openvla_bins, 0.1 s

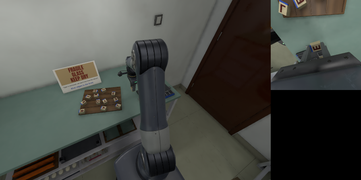R -19 -18 807, 0 68 73, -37 -68 64, 34. Base. Head -26 47. Camera 1522, 0 -69 -73

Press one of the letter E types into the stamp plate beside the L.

143 125 135 129 125 125 56 128 128 128 128 128
